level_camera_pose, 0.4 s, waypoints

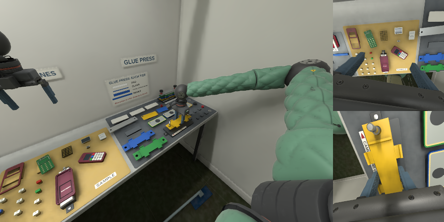R 89 491 579, 0 100 0, -64 0 77, 46. L -511 229 368, 0 100 0, 92 0 38, 110. Base. Camera 551, 0 58 81, 100 0 0
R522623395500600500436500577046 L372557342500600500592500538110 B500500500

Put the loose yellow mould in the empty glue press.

R523630395500600500436500577038
